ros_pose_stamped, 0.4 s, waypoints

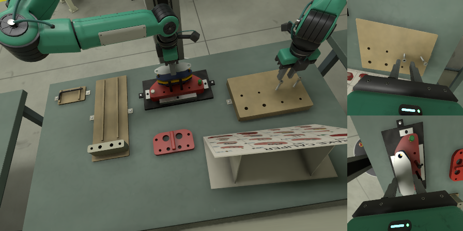R 394 -62 938, 0 -1 -100, 99 -13 1, 43. L 563 317 923, 0 0 -100, 12 99 0, 27. Base. Camera 918 -126 1541, -46 2 -89, 25 96 -11
right_pose: {position: {x: 0.3944, y: -0.0625, z: 0.9380}, orientation: {x: 0.751, y: 0.660, z: 0.000, w: 0.004}}
right_gripper: {position: 0.0432}
left_pose: {position: {x: 0.5627, y: 0.3175, z: 0.9233}, orientation: {x: -0.060, y: -0.998, z: 0.000, w: 0.001}}
left_gripper: {position: 0.0268}
base: {forward: 0.0000, left: 0.0000, turn_left: 0.000}

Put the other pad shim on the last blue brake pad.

right_pose: {position: {x: 0.3954, y: -0.0606, z: 0.9354}, orientation: {x: 0.751, y: 0.660, z: 0.002, w: 0.002}}
right_gripper: {position: 0.0296}
left_pose: {position: {x: 0.5626, y: 0.3170, z: 0.9236}, orientation: {x: -0.060, y: -0.998, z: 0.000, w: 0.001}}
base: {forward: 0.0001, left: 0.0001, turn_left: 0.000}
